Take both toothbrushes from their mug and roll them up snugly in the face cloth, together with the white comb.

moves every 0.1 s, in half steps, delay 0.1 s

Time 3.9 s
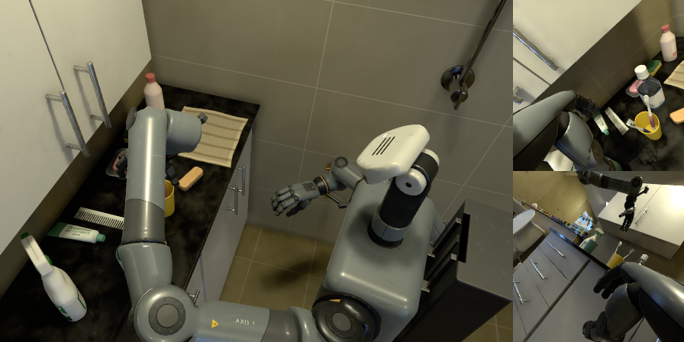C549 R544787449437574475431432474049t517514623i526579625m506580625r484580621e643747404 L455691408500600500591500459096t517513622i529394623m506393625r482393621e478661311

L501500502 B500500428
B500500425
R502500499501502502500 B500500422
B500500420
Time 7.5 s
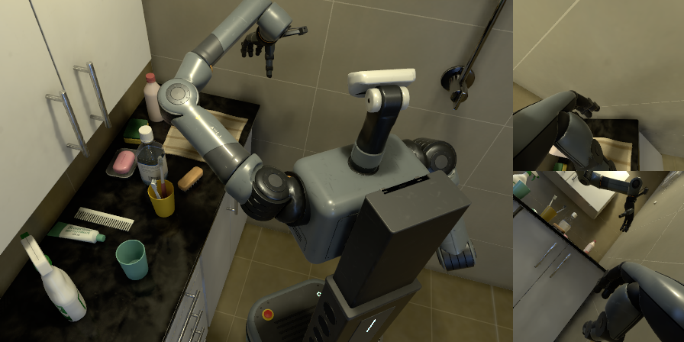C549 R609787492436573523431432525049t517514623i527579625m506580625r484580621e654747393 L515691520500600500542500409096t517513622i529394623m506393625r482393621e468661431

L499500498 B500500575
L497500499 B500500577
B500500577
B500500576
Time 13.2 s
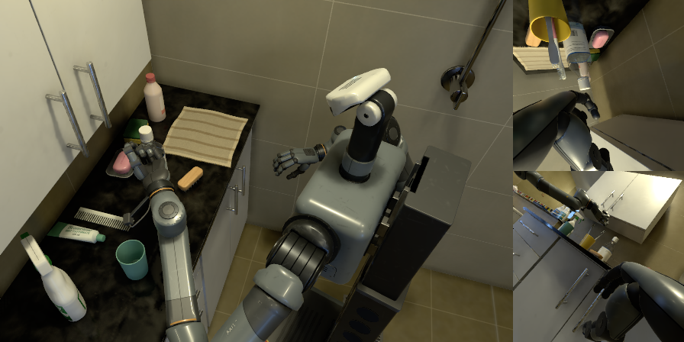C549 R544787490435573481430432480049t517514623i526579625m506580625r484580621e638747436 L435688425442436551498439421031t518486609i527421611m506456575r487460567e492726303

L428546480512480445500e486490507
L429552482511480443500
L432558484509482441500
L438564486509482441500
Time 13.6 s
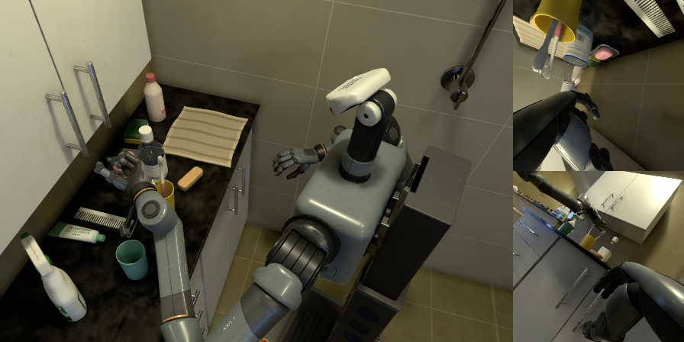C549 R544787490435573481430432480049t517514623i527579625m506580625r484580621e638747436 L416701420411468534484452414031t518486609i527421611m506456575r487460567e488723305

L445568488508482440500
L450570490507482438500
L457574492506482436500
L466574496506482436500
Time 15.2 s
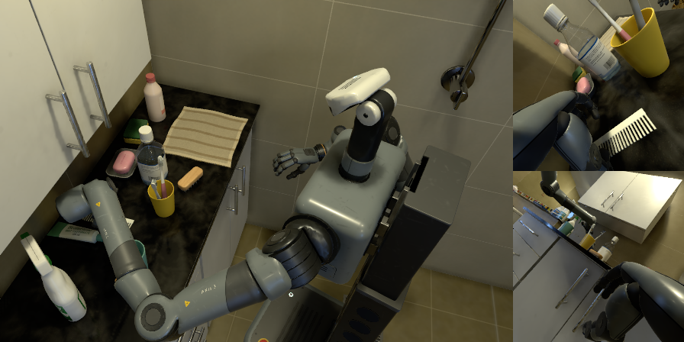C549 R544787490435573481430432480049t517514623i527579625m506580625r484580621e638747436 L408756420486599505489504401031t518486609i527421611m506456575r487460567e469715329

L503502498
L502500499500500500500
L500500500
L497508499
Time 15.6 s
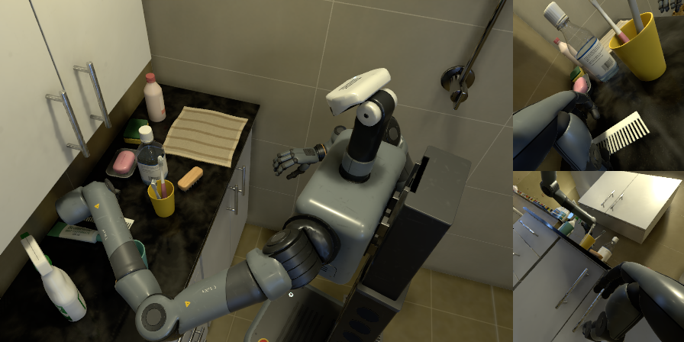C549 R544787490435573481430432480049t517514623i527579625m506580625r484580621e638747436 L409757420489599505490504401031t518486609i527421611m506456575r487460567e469716330

L496524498
L498534497499500498500
L499530498
L499524498
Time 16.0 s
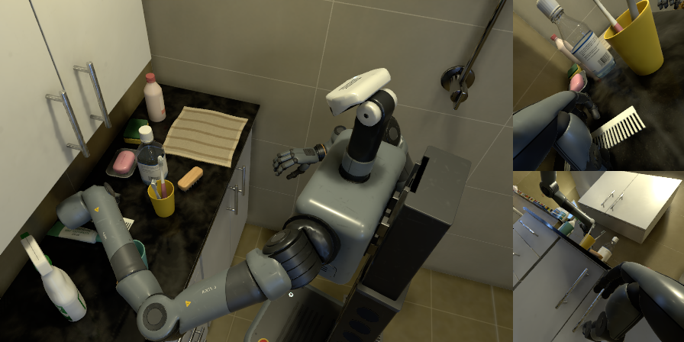C549 R544787490435573481430432480049t517514623i527579625m506580625r484580621e638747436 L408762419490599505490504401031t518486609i527421611m506456575r487460567e470718331

L499520498
L500514500t499500500
L500514500
hold
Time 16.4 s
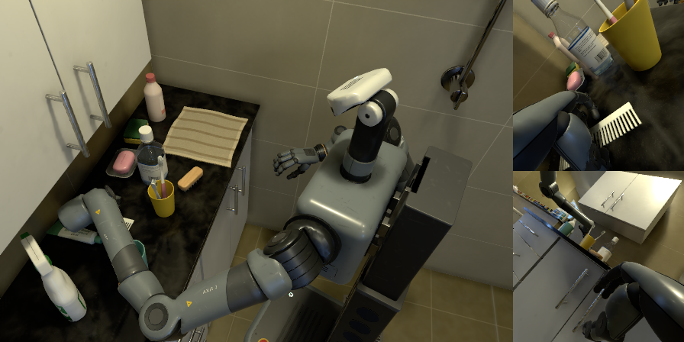C549 R544787490434573481430432480049t517514623i527579625m506580625r484580621e638747436 L408764419489599505490503401031t517486608i527421610m506456575r487460567e470719331

hold
L500508500
L500506500
hold
L498504501
Lt500501501
hold
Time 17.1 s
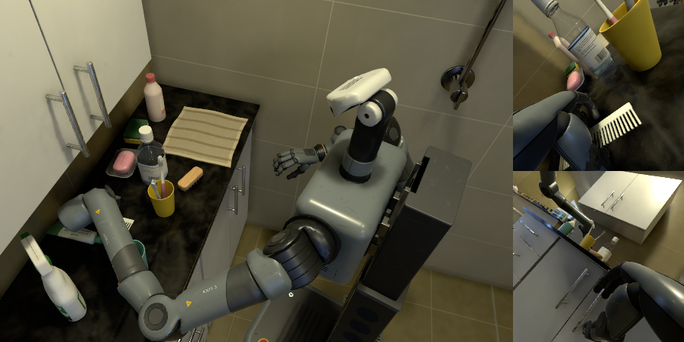C549 R544787490434573481430432480049t517514623i526579625m506580625r484580621e638747436 L408764419490599504490503401031t517486609i527421610m506456575r487460567e470719331

Lt500498499i500503498
L500506500t500495499i500505499
hold
Lt500495500i500505500
Lt500496500i500505500
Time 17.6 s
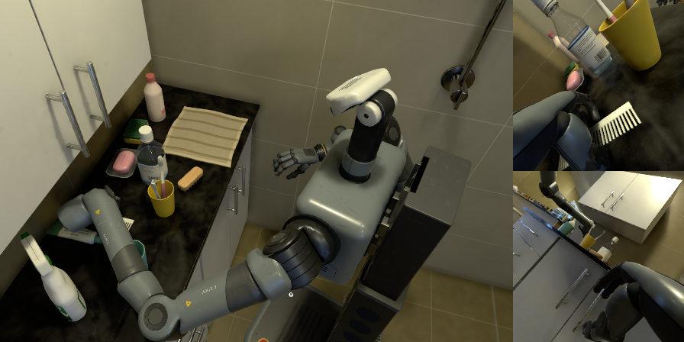C549 R544787490434573481430432480049t517514623i527579625m506580625r484580621e638747436 L408764419490599504490503401025t517483608i527425609m506456575r487460567e470719331

Lt500496500i500505500
Li500505500
Lt500501500i500501500
Lt500498499i500504498m500500498r500500498
Lm500500497r500500497
L500500500t501496499i500504498
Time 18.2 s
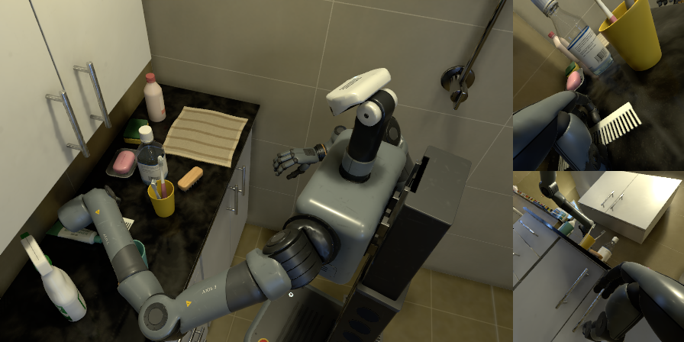C549 R544787490434573481430432480049t517514623i527579625m506580625r484580621e638747436 L408764419490599505490504401021t517480607i526430609m506456574r487460566e470719331

L500494500i500504499m500500497r500500497
L500486500m500500497
L498480501t500496499i499506499m500500497r500500497
L500478500
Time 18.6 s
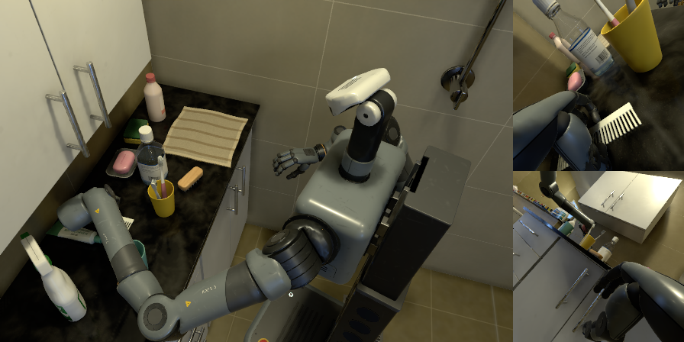C549 R544787490435573481430432480049t517514623i526579625m506580625r484580621e638747436 L408763419490599505490503401020t518479608i526429609m506456570r487460563e470718331

L500476500t500495499i499508498m500500497r500499498
L500476500t501493498i500509497m500500497r500499498
L500474500
L500474500t501492498i499510496m500500497r500499498
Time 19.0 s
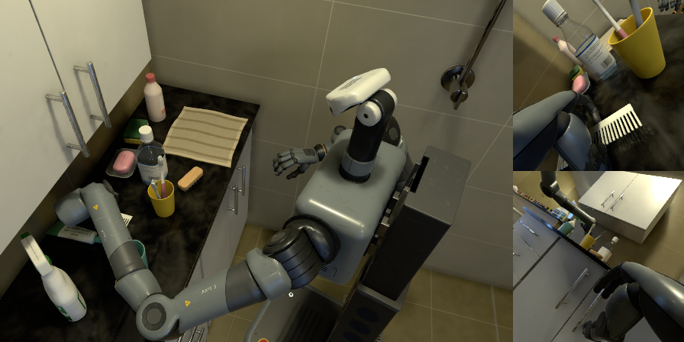C549 R544787490435573481430432480049t517514623i526579625m506580625r484580621e638747436 L408757419490599505490503401020t517479608i526430610m506456567r487459560e469717330

L500484500
hold
Lm500499498r500499498
hold
L501496497
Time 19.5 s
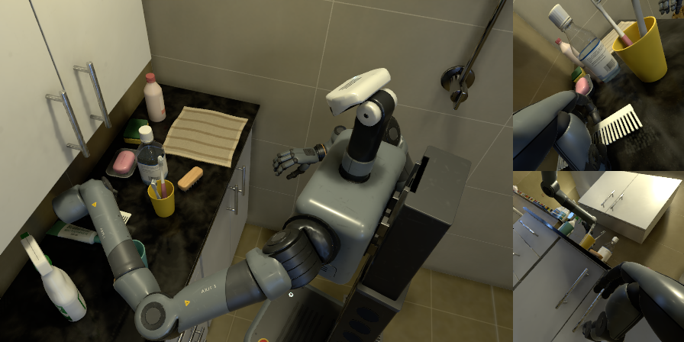C549 R544787490435573481430432480049t517514623i527579625m506580625r484580621e638747436 L408755419490599505490503401020t517479608i526430610m506456564r487458558e469716330

L508476487500492500500
L518456476500484500500
L532440458500476500500
L548436442499472498500
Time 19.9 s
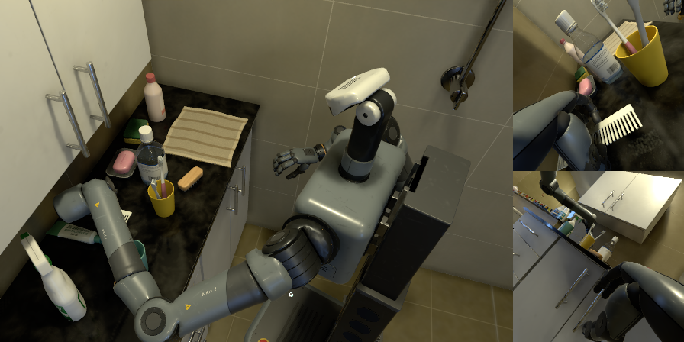C549 R544787490435573481430432480049t517514623i527579625m506580625r484580621e638747436 L410750417489599504496504400020t517479608i526430610m506455563r486457557e470714326

L560434442497472499500e532450414
L564434448494474499500e531442427
L566430459491474497500e528444444
L568428472490474495500
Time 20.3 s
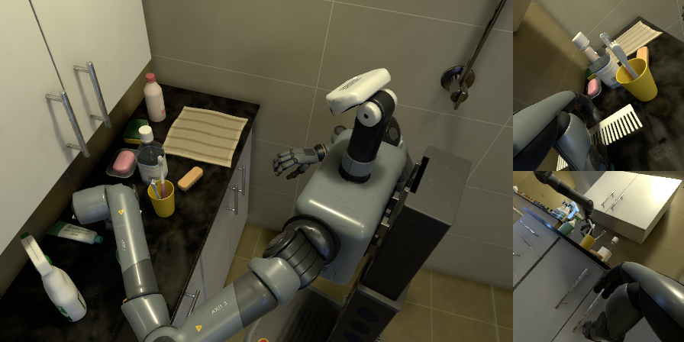C549 R544787490434573481430432480049t517514623i527579625m506580625r484580621e638747436 L424733404489599498519501402020t517479608i526430610m506455563r486457557e479701305

L570426490490476495500
L571424506487478494500
L569426529487480492500
L565432548487480492500
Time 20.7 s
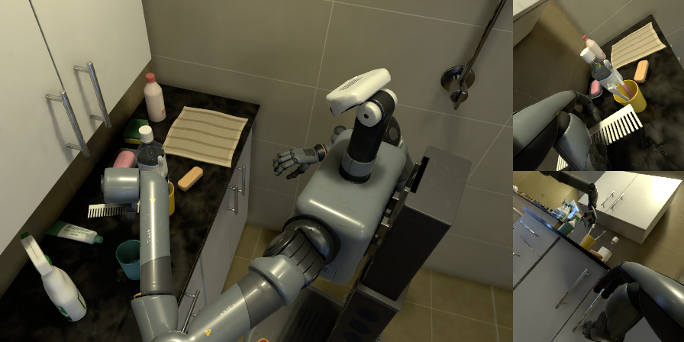C549 R544787490434573481430432480049t517514623i527579625m506580625r484580621e638747436 L440717403494599488537491407020t517479608i526430610m506455563r486457557e477693306

L559442564490480492500
L553454578493480493500
L550464587496482493500
L547474594497482495500
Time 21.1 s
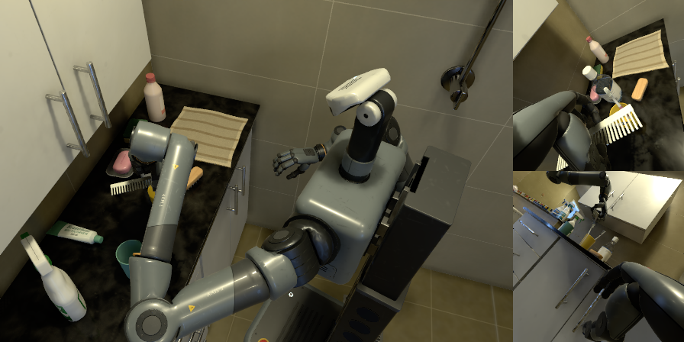C549 R544787490435573482430432480049t517514623i526579625m506580625r484580621e638747436 L452706415501598482548484414020t517479608i526430610m506455563r486457557e467691320

L542484597499482496500
L538492599501482497500
L535502597503480498500
L531510599504480499500
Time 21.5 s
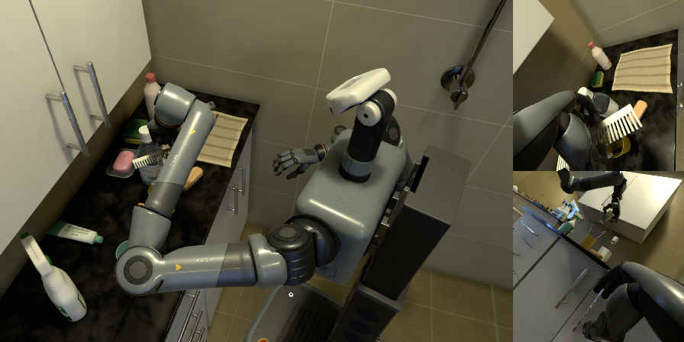C549 R544787490435573482429432480049t517514623i526579625m506580625r484580621e638747436 L461702437507598481559480422020t517479608i526430610m506455563r486457557e460689345

L528518598506480498500
L528524598507478500500
L525530596508476502500
L523536595510476501500
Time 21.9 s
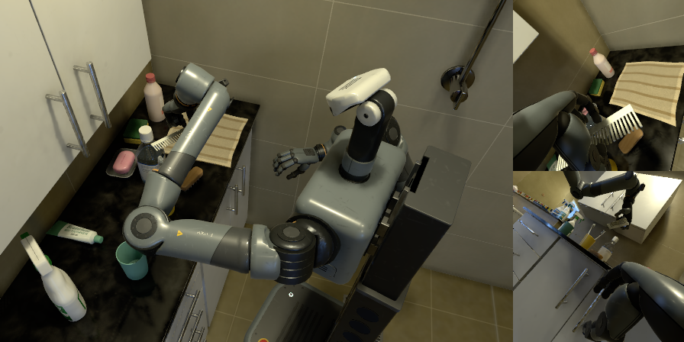C549 R544787490435573482429432480049t517514623i526579625m506580625r484580621e638747436 L467706459511598485571482432020t517479608i526430610m506455563r486457557e461688366

L522540593510476501500t502491497e525502572
L521546591511476502500
L519550588512476504500
L518556586512474504500
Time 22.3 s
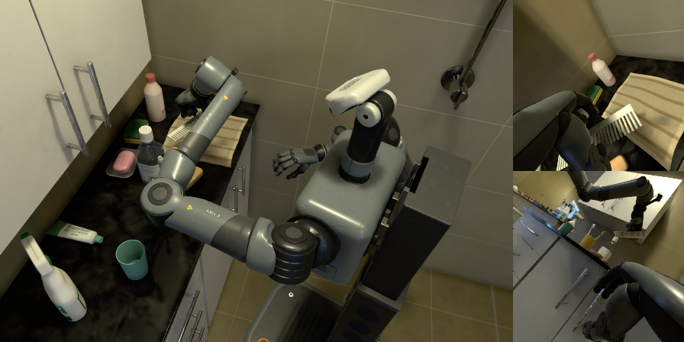C549 R544787490435573482430432480049t517514623i526579625m506580625r484580621e638748436 L472714480512599493583487446020t517479608i526430610m506455563r486457557e467688384

L518562582512472504500
L519566581512472504500
L517570577513470506500
L514576572513470506500
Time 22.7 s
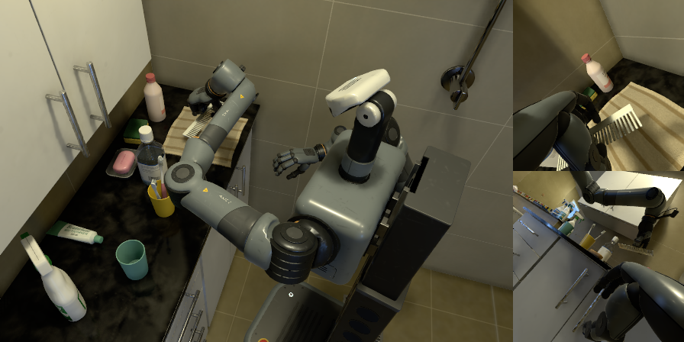C549 R544787490435573482429432480049t517514623i526579625m506580625r484580621e638748436 L476727499509600503593493463020t517479608i526430610m506455563r486457557e477692400

L514584565512470504500e568514553
L512588554512472504500e569500555
L506584534509478503500e556500538
L500576514506486501500e535506518
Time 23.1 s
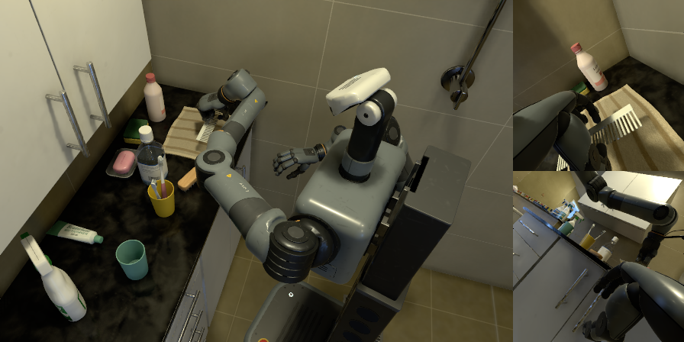C549 R544787490435573482430432480049t517514623i527579625m506580625r484580621e638747436 L479745514503599512599499485020t517479608i526430610m506455563r486457557e492695413

L498562504e521506510
L497550499e512504507
L499540498e508502505
L500532500e509506503
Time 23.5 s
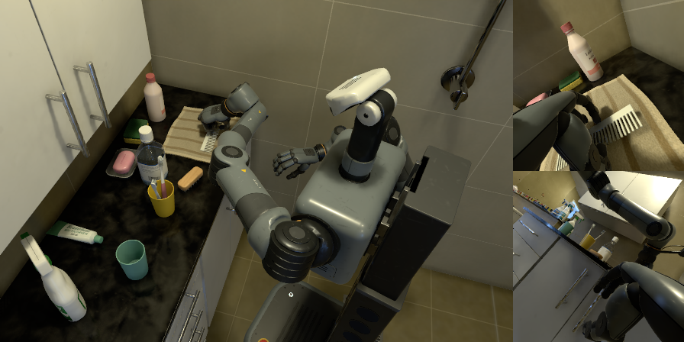C549 R544787490435573481430432480049t517514623i526579625m506580625r484580621e638747436 L479759516501599514600500491020t517479608i526430610m506455563r486457557e499696417

L500518500
hold
L502506499
hold
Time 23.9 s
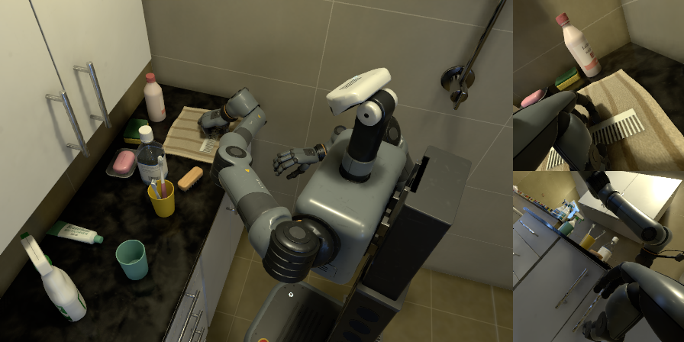C549 R544787490435573481430432480049t517514623i526579625m506580625r484580621e638747436 L479763516501599515600500491020t517479608i526430610m506455563r486457557e500697417

L502504499t501494498i499508497
L502500499t501498499i500503499
L502496499t500501500i500499500
L502494499t500502500
L500492500t500503500i500498500
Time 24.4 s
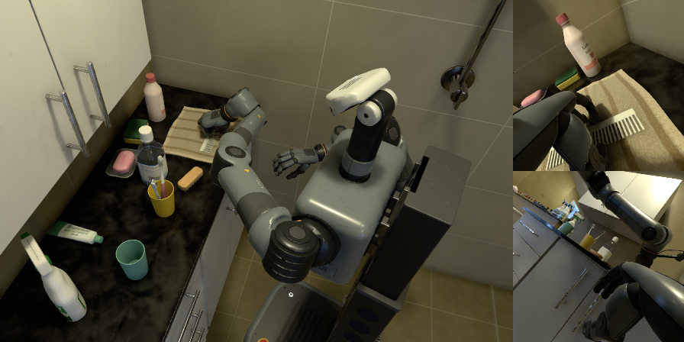C549 R544787490435573481430432480049t517514623i526579625m506580625r484580621e638747436 L479763516502599514600500491020t517479608i526430610m506455563r486457557e499697417

L500486500t500505500i501494500m500501503r500501502
L500478500t500503500m500500506r500501505
L500468500i500496499m500500506r500501505
L499464498i500499499m500500506r500501505e491468501
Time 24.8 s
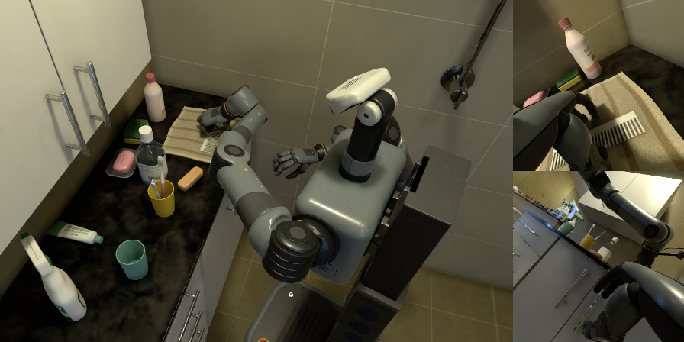C549 R544787490434573481430432480049t517514623i527579625m506580625r484580621e638747436 L479760516502599514600500491027t517484608i527425610m506456566r487458559e499695417

L499476498m500500505r500501505e493476497
Lm500501505r500501504e499494503
Lr500501503
hold
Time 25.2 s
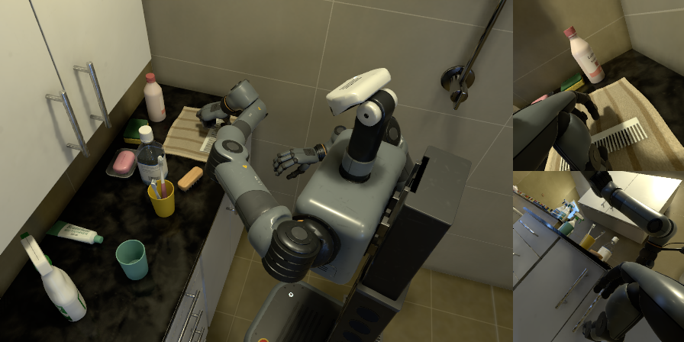C549 R544787490434573481430432480049t517514623i527579625m506580625r484580621e638747436 L479755516502599514600500491027t517484608i527424609m506456573r487459565e497691417

Lm500500501r500500501
Lt500501503i500497505m500500504
Lt500508511i501488513m500496522
Lt500519515i502477515m500475542
Lt500526511i502475509m500451544
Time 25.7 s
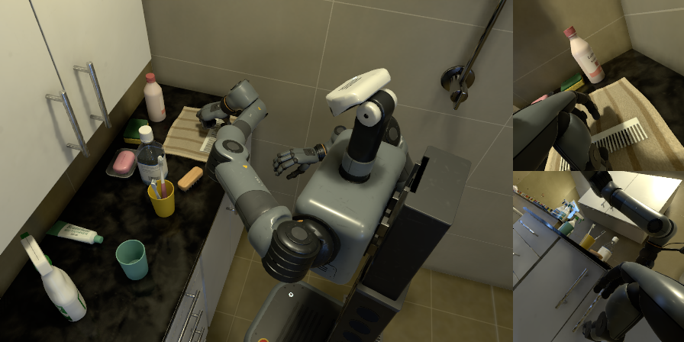C549 R544787490435573481430432480049t517514623i527579625m506580625r484580621e638747436 L479755516502599514600500491031t517486612i527419615m506457581r487460567e497691417

Lm500441528
Li501493499m500461509
Lt500505499m500478501
Lm500492500
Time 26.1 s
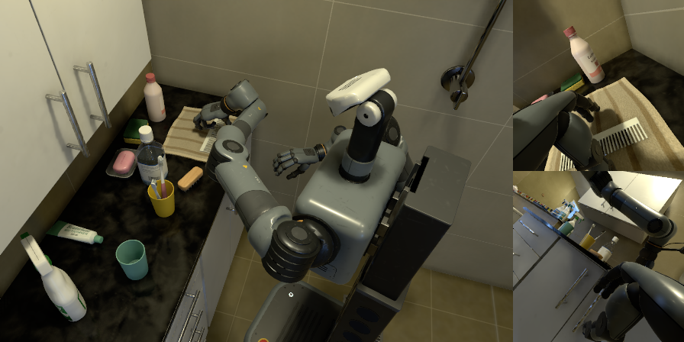C549 R544787490435573481430432480049t517514623i527579625m506580625r484580621e638747436 L479755516502599514600500491096t517511623i529394624m506401625r487460567e497691417

hold
L500498500t500495501i500501500m500500499
L496482498499506503500t500487502i499506502m500507500
L491460494497514509500t500482502i499511501m500512500
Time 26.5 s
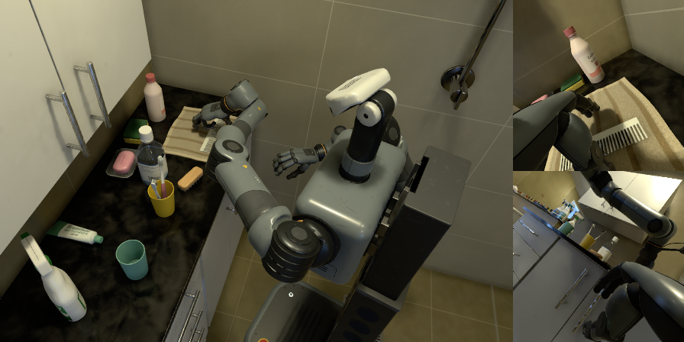C549 R544787490435573481430432480049t517514623i526579625m506580625r484580621e638747436 L479755516502599514600500491096t517512622i529394624m506393625r487460567e497691417

L486444485494522513500t500486501i499515501m500512500
L479438478493528514500t500489500m500512500
L475438476493532514500t500496500i499509500m500512500
L474444474494534513500t500496500i500500499m500502500e452452460
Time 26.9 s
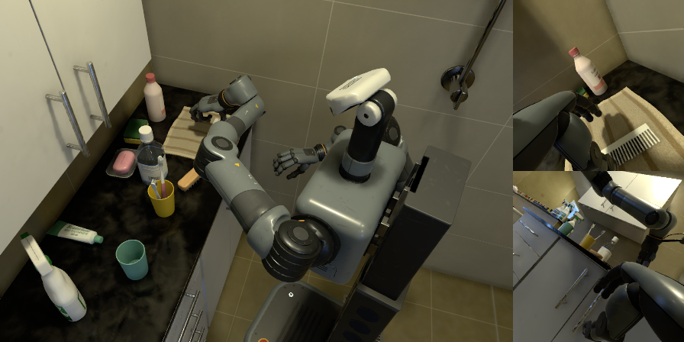C549 R544787490434573481430432480049t517514623i527579625m506580625r484580621e638747436 L476744513494599511597508475070t517494624i528409625m506407625r487460567e490683412

L474450474495534515500t500492500i500503500m500502500r500500499e456450455
L475456473495532515500t500497500m500503500r500500501
L474458471494532516500i499505500r500500501
L476462470495532518500i500504500m500505500r500500501
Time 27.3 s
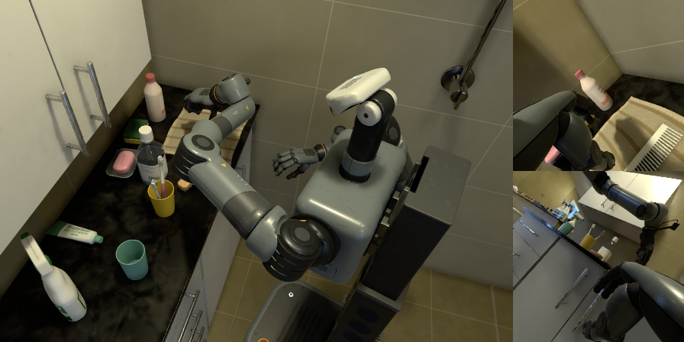C549 R544787490434573481430432480049t517514623i526579625m506580625r484580621e638747436 L470732507485598510585517451059t517488624i527413625m506412625r487460566e480673402

L476466468496532519500t500496500i500502500m500501500r500500499
L478470467496532519500t500501500m500501500r500500499
L480476465497530521500i500501500
L481478464500530522500m500501500
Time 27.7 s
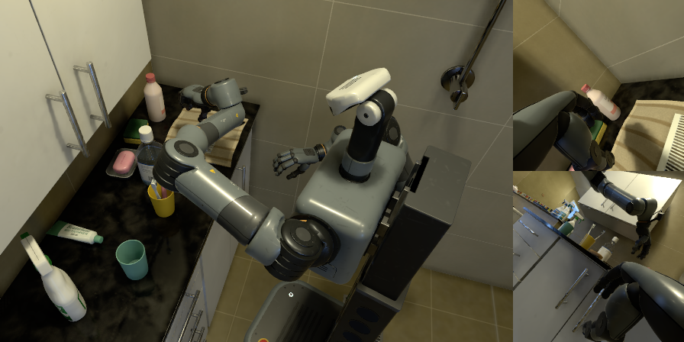C549 R544787490434573481430432480049t517514623i526579625m506580625r484580621e638747436 L465724500473596511567527431054t517487624i527416625m506416625r487460567e473667391

L483482463498528523500e479480447
L485486459499528524500e483478444
L489488457500526526500e482488443
L489492454500524526500e481498441
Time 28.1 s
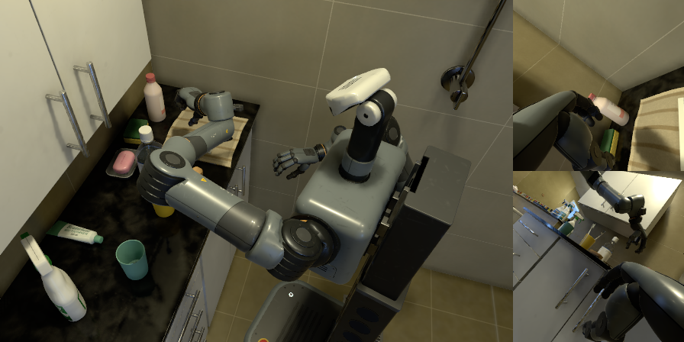C549 R544787490434573481430432480049t517514623i527579625m506580625r484580621e638747436 L461720492459589518544537418056t517489624i527417625m506417625r487460567e468663378

L490498452500524526500e483502442
L493502449501524528500e485504440
L497506447502522529500e487512444
L498510442502518532500e487512437
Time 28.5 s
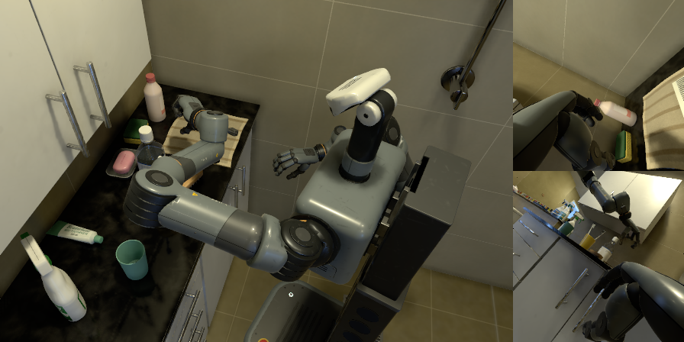C549 R544787490435573481430432480049t517514623i527579625m506580625r484580621e638747436 L459718482445579527519544412056t517489624i527417625m506417625r487460567e464663365

L500514438502516532500e490516437
L503514436505516533500e493520438
L506518429506514534500e495524437
L508522425504514536500e499524436
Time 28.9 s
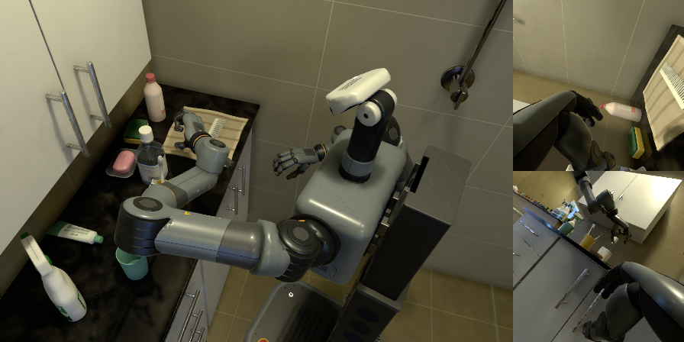C549 R544787490434573481430432480049t517514623i526579625m506580625r484580621e638747436 L458720469431562537496548412056t517489624i527417625m506417625r487460567e462666351

L509524422503512534500e503522436
L510528417504508536500e505522435
L511528411502506537500e511520436
L511528407502506537500e516518437
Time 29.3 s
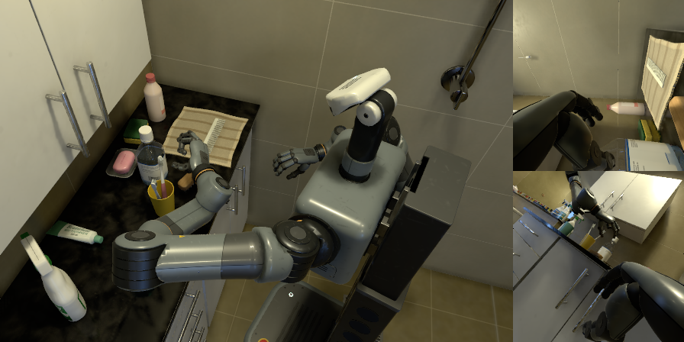C549 R544787490434573481430432480049t517514623i527579625m506580625r484580621e638747436 L461726449420538546473545415056t517489624i527417625m506417625r487460567e464673333

L509526404502504537500e522526421
L507526400501502538500e531530413
L499524403499502539500e540520412
L490518408496502538500e551512417
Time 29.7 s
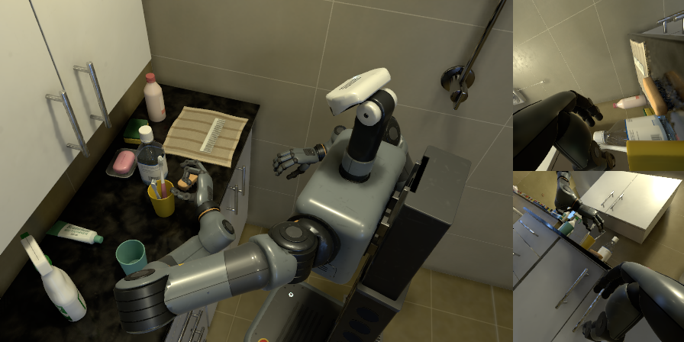C549 R544787490435573481430432480049t517514623i526579625m506580625r484580621e638747436 L463730430414517548460537416056t517489624i527417625m506417625r487460567e469677319

L479514435495502532500e540500440
L468508466495504525500
L472502490495504515500
L484500498
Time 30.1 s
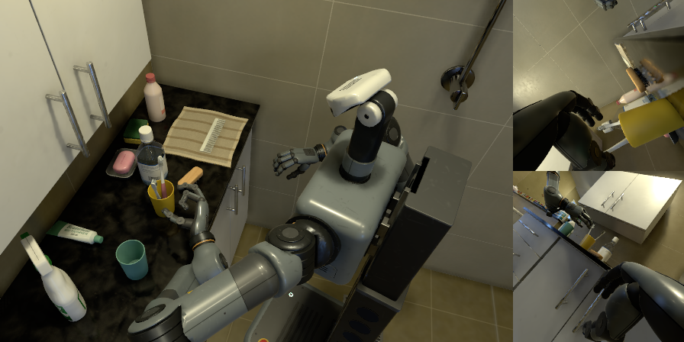C549 R544787490434573481430432480049t517514623i527579625m506580625r484580621e638747436 L460732415414497551450523416056t517489624i527417625m506417625r487460566e477678307

hold
hold
L487498509501498502500i500501500m500501500
L472496519t500496500i500505500m500505500
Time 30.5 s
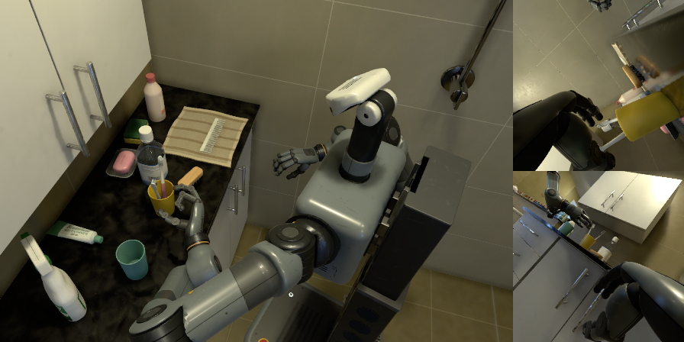C549 R544787490435573481430432480049t517514623i526579625m506580625r484580621e638747436 L458732415414496551449521417056t517489624i527417625m506417625r487460566e477677306

L468496521
L473496517i500505500m500505500
L477498515t500496500i500505500m500505500
L480498513t500496500i500505500m500505500
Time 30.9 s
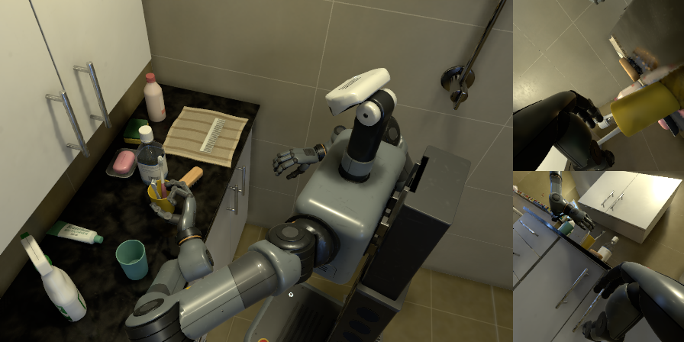C549 R544787490435573481430432480049t517514623i526579625m506580625r484580621e638747436 L452731419414495551449521416048t517486624i526422625m506421625r487460566e475677309

L487498509t500496500i500505500m500505500
L497500502t500496500i499505500m500505500
Lt500495500i500505500m500505500
Lt500495500i499505500m500505500
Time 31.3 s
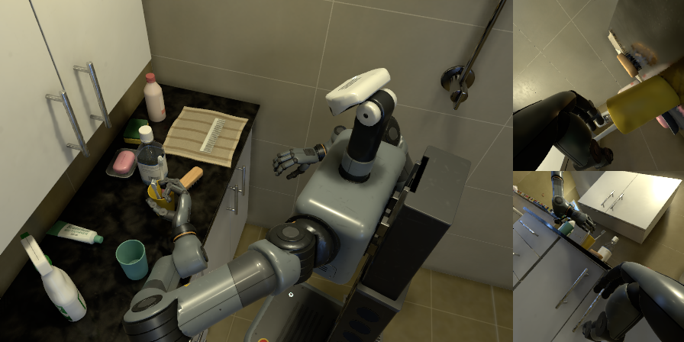C549 R544787490435573481430432480049t517514623i527579625m506580625r484580621e638747436 L449731421414495551449521416038t517482624i526428625m506427625r487460566e474678311

Lt500495500i499506500m500506500
Lt500495500i499506500m500506500
Lt500494500i499506500m500506500
Lt500494500i499506500m500506500
